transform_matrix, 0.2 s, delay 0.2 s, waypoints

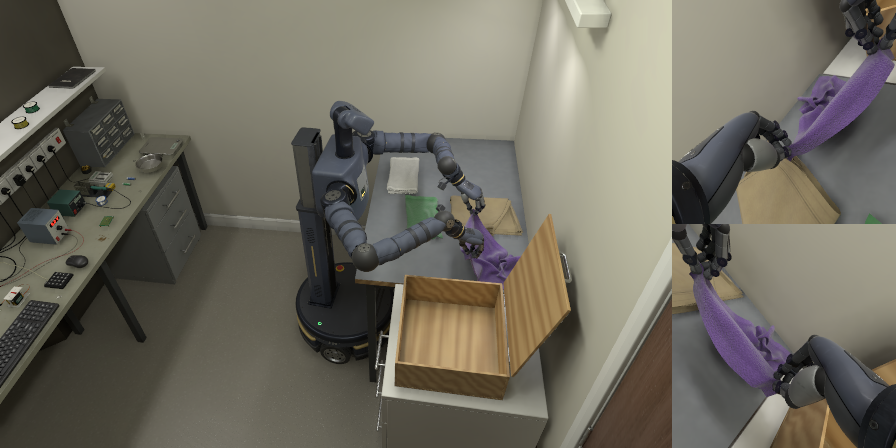R 593 -234 162, 11 1 -99, 90 42 10, 1, tips 16 34 124, 21 49 125, 3 50 124, -12 47 122, -28 49 109. L 573 -2 163, 10 0 -99, -96 26 -10, 0, tips 16 -51 123, 22 -66 125, 3 -65 124, -13 -61 122, -27 -63 109. Base. Camera 547 -1622 1517, -24 70 -67, 96 27 -7
right matrix: -0.420 0.901 0.106 0.593 0.907 0.422 0.008 -0.234 -0.038 0.100 -0.994 0.162; gripper: 0.001; thumb: 0.016 0.034 0.124; index: 0.021 0.049 0.125; middle: 0.003 0.050 0.124; ring: -0.012 0.047 0.122; little: -0.028 0.049 0.109
left matrix: -0.257 -0.961 0.102 0.573 -0.966 0.259 0.004 -0.002 -0.030 -0.098 -0.995 0.163; gripper: 0.000; thumb: 0.016 -0.051 0.123; index: 0.022 -0.066 0.125; middle: 0.003 -0.065 0.124; ring: -0.013 -0.061 0.122; little: -0.027 -0.063 0.109
base: 0.000 0.000 0.000

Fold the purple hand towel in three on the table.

right matrix: -0.420 0.901 0.106 0.592 0.907 0.422 0.007 -0.236 -0.038 0.099 -0.994 0.185; gripper: 0.000; thumb: 0.020 0.070 0.105; index: 0.019 0.027 0.114; middle: 0.005 0.041 0.119
left matrix: -0.257 -0.961 0.102 0.572 -0.966 0.259 0.004 -0.004 -0.031 -0.097 -0.995 0.186; thumb: 0.020 -0.083 0.103; index: 0.020 -0.044 0.117; middle: 0.005 -0.059 0.121; little: -0.028 -0.063 0.109
